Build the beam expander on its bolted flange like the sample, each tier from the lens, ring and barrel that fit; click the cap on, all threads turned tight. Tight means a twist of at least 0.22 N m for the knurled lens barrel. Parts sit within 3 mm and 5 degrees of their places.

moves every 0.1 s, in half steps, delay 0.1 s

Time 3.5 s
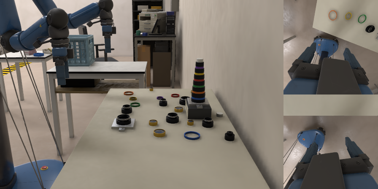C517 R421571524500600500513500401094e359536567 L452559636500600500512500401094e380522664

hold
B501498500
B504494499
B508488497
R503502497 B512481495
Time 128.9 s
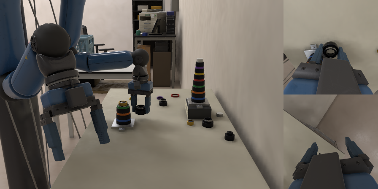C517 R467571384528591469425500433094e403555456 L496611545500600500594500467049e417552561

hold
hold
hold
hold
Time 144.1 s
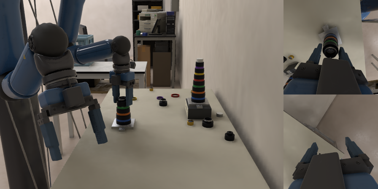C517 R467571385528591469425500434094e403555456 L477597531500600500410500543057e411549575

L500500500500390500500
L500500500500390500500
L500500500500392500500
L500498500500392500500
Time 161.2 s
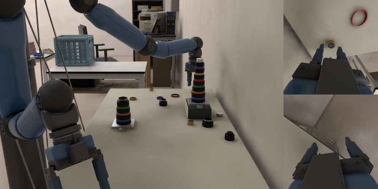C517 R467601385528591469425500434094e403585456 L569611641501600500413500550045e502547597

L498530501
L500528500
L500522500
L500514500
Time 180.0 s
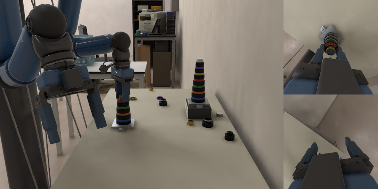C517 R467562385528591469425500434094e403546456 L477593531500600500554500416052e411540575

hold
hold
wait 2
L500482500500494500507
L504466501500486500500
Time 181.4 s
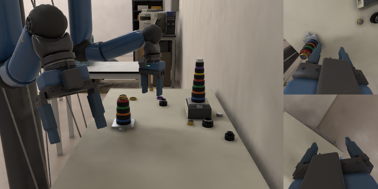C517 R467562385528591469425500434094e403546456 L512588530500600500583500445059e439546556

L600534495501472498500
L600536497499472498500
L600538495501472498500
L600538495501472498500
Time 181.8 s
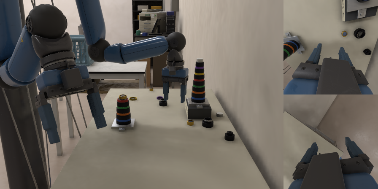C517 R467562385528591469425500434094e403546456 L535596529500600500593501464059e459544551

L599538495501474498500
L596538496501474498500
L585536498499476498500
L569534497499480498500
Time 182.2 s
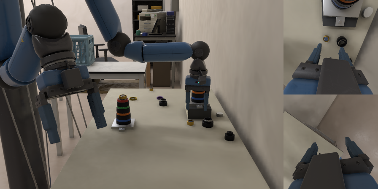C517 R467562385528591469425500434094e403546456 L556604528499600500599501484059e479537547

L547530496501488498500
L528524497
L511514499
L502504499
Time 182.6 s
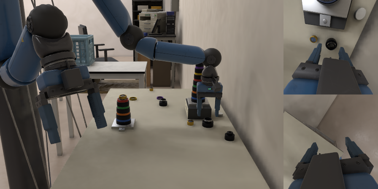C517 R467562385528591469425500434094e403546456 L563609527500600500599500489059e488532545

hold
hold
L500500500
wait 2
L500516500
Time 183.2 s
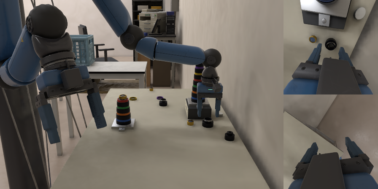C517 R467562385528591469425500434094e403546456 L563610527500600500599500489059e488532545

L500530500
L500536500
L502534501
L500526500
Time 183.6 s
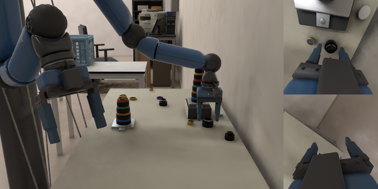C517 R467562385528591469425500434094e403546456 L564616527500600500599500489059e491530544

L500516500
hold
hold
L498500501500498500477
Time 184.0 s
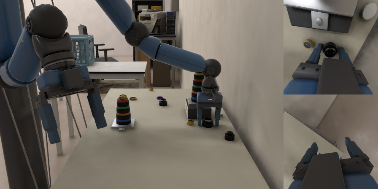C517 R467562385528591469425500434094e403546456 L564619527500600500599500489059e492529544

hold
L500500500
hold
hold
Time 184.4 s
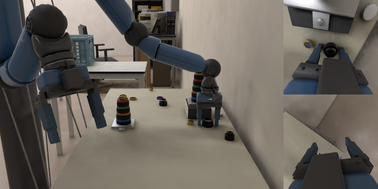C517 R467562385528591469425500434094e403546456 L564619527500600500599500490048e492529544

hold
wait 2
R500494500 L500494500500500500490e500494500
R500482500e500482500 L500480500e500480500
R500468500e500466500 L500466500e500466500
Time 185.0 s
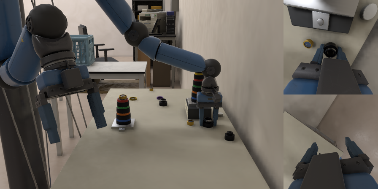C517 R467561385528591469425500434094e404545456 L564618527500600500599500490044e492527544

R498462499e499460502 L498462499e502460501
R498466501e499466502 L498466499e502466501
R499482502e499480502 L500480500e500480500
hold
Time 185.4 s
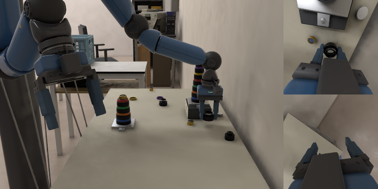C517 R466554385528591469425500434094e403538456 L564611527500600500599500490044e492520544

hold
R501498498
hold
hold
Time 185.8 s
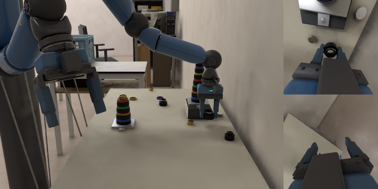C517 R467554385528591469425500434094e403538456 L564611527500600500599500490044e492520544

L494488500500496500500
L487472501500490500500
L468466502500484500500
L444464502500476500500
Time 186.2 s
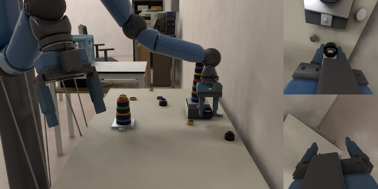C517 R467554385528591469425500434094e403538456 L562607527500600500600500495044e485525545

L423464503500472500500
L408464505499472502500
L400468503499472502500
L400470503500472500500
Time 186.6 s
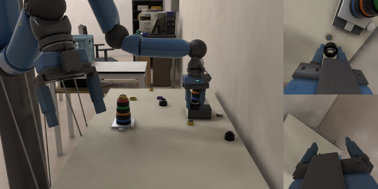C517 R467554385528591469425500434094e403538456 L544599528501600500599499516044e464534549

L402470503500472500500
L402470503499472502500
L400472503499472502500
L400472503499472502500
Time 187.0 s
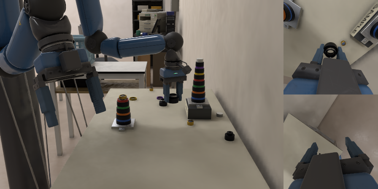C517 R467554385528591469425500434094e403538456 L522592529501600500593499536044e443538555

L400470505499472502500
L400470505499472502500
L400474503499472502500
L400480503499474502500
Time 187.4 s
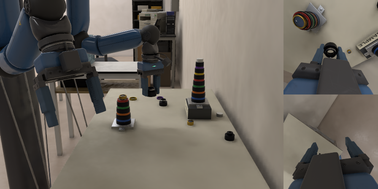C517 R467554385528591469425500434094e403538456 L500585530501600500583500556044e425536563

L406488502499476502500
L417496503500478500500
L439508503500486500500
L465516501499494502500
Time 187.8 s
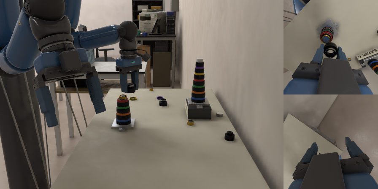C517 R467554385528591469425500434094e403538456 L481583531501600500572499569044e412531574

L484514500
L494508500
L498502499
hold
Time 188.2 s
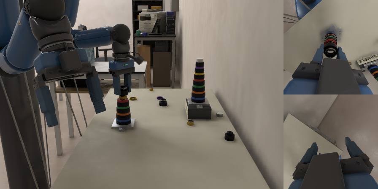C517 R467554385528591469425500434094e403538456 L477586532500600500571500570044e410531575

hold
hold
hold
L500508500
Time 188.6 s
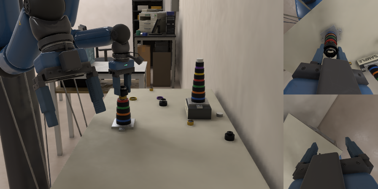C517 R467554385528591469425500434094e403538456 L477586532500600500571500570044e410531575

L500518500
L500518500
L499512502
L499508502
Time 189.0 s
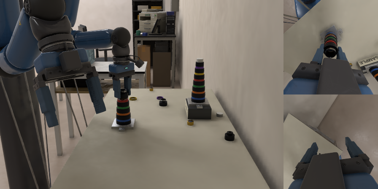C517 R467554385528591469425500434094e403538456 L477589532500600500571500570044e410531575

L500506500
hold
hold
L499504502500546500500
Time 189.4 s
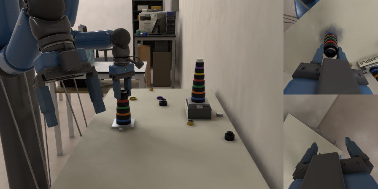C517 R466554385528591469425500434094e403538456 L477590531500600500571500570044e410531575

L499504502500592500500
L499504502500606500500
L499504502500610500500
L499504502500610500500
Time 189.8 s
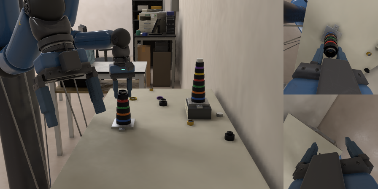C517 R466554385528591469425500434094e403538456 L477590531500600500600500502044e410531575

L499504502500610500500
L499504502500610500500
L499504502500610500500
L499502502500610500500
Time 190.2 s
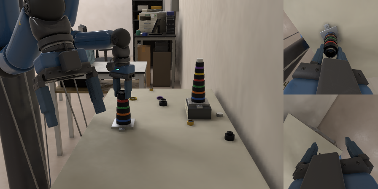C517 R467554385528591469425500434094e403538456 L477590531500600500569500427044e410531575

L499502502500610500500
L499502502500610500500
L499502502500610500500
L499502502500610500500
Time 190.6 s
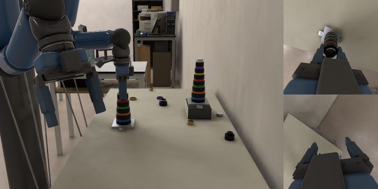C517 R467554385528591469425500434094e403538456 L477590531500600500492500400044e410531575

L499502502500610500500
L499502502500610500500
L499502502500610500500
L499502502500610500500
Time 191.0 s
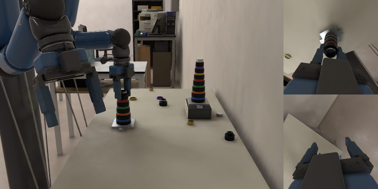C517 R467554385528591469425500434094e403538456 L477590531500600500420500440044e410531575

L499502502500610500500
L499502502500610500500
L499502502500610500500
L499502502500610500500
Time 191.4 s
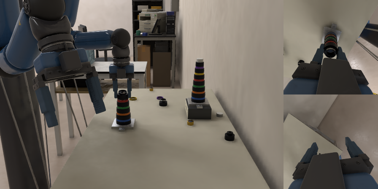C517 R467554385528591469425500434094e403538456 L477590531500600500402500519044e410531575

L499502502500610500500
L499502502500610500500
L499502502500610500500
L499502502500610500500
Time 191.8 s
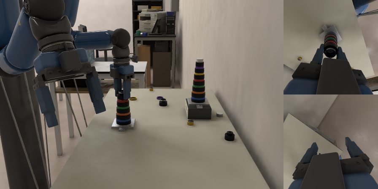C517 R467554385528591469425500434094e403538456 L477590531500600500449500586044e410531575

L499502502500610500500
L499502502500610500500
L499502502500602500500
L499502502500562500500
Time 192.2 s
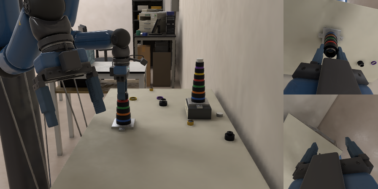C517 R467554385528591469425500434094e403538456 L477590531500600500527500596044e410531575

L499502502500522500500
hold
hold
L499502502500500500510
L499502502500500500508
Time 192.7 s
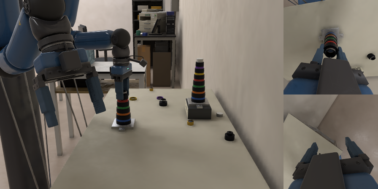C517 R467554385528591469425500434094e403538456 L477590531500600500536500593044e410531575

hold
hold
L500498500500492500500
L501498498500454500500
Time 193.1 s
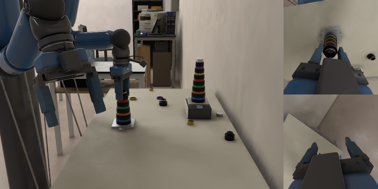C517 R467554385528591469425500434094e403538456 L477590532500600500535500594052e410531575

L501500498500412500500
L500500500500394500500
L500500500500392500500
L500500500500392500500
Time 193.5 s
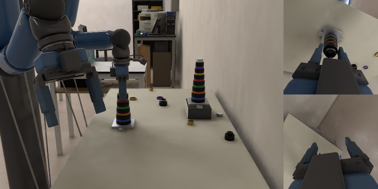C517 R467554385528591469425500434094e403538456 L477590532500600500470500596052e410531575

L500500500500392500500
L500498500500392500500
L500498500500392500500
L500500500500392500500
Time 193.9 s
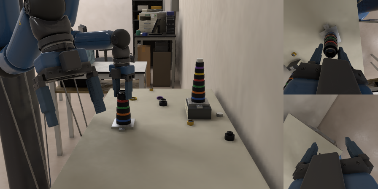C517 R467554385528591469425500434094e403538456 L477590532500600500409500542052e410531575

L499500502500392500500
L499500502500392500500
L500500500500390500500
L500500500500390500500
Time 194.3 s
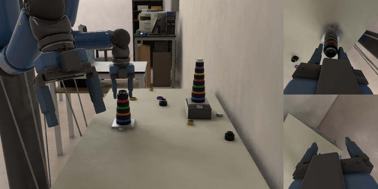C517 R467554385528591469425500434094e403538456 L477590532500600500408500461052e410531575

L500500500500392500500
L500500500500392500500
L500500500500392500500
L500500500500392500500
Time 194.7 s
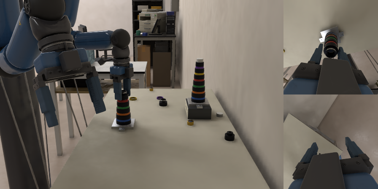C517 R467554385528591469425500434094e403538456 L477590532500600500467501405052e410531575

L498498499498392499500
L498498499498392499500
L500500500500390500500
L500500500500390500500
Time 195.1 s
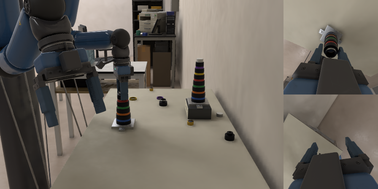C517 R467554385528591469425500434094e403538456 L477590532500600500548500412052e410531575

L500500500500392500500
L500500500500392500500
L500500500500392500500
L500500500500392500500
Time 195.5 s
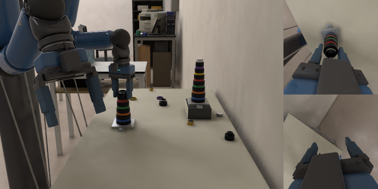C517 R467554385528591469425500434094e403538456 L477590532500600500597500478052e410531575

L500500500500392500500
L500498500500392500500
L500498500500398500500
L500500500501438498500
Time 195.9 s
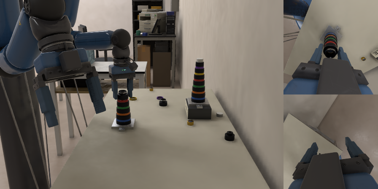C517 R467554385528591469425500434094e403538456 L477590532500600500582500557052e410531575

L500500500501480498500
hold
L500500500500500500484
hold
hold
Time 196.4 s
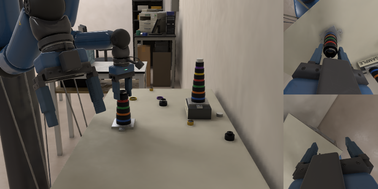C517 R467554385528591469425500434094e403538456 L477590532500600500571500571052e410531575

hold
hold
hold
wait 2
L500500500500546500500
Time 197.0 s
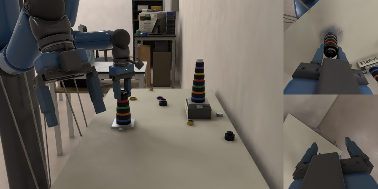C517 R467554385528591469425500434094e403538456 L477590532500600500571500571044e410531575

L500500500500594500500
L500500500500608500500
L500500500500608500500
L500498500500608500500
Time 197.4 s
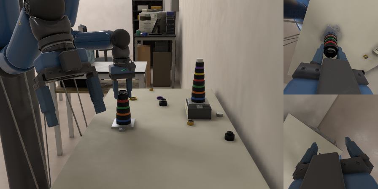C517 R467554385528591469425500434094e403538456 L477590532500600500599500512044e410531575

L500498500500608500500
L500498500500608500500
L500498500500610500500
L498498499500610500500
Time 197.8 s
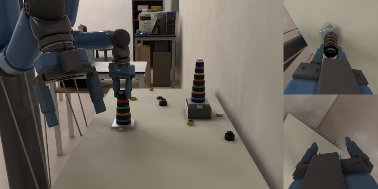C517 R467554385528591469425500434094e403538456 L477590532500600500575500434044e410531575

L498498501502608501500
L498498501502608501500
L498498501500608500500
L498498501500610500500
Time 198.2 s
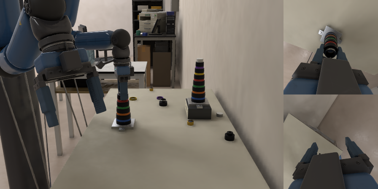C517 R467554385528591469425500434094e403538456 L477590531500600500502500400044e410531575

L498498501502610501500
L498498501502608501500
L499498502500608500500
L499498502500610500500
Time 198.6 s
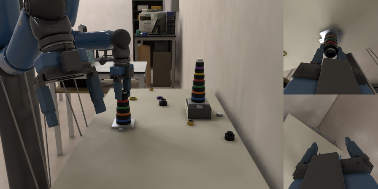C517 R467554385528591469425500434094e403538456 L477590531500600500427500432044e410531575

L499498502500610500500
L499498502500608500500
L499498502500608500500
L499498502501608498500
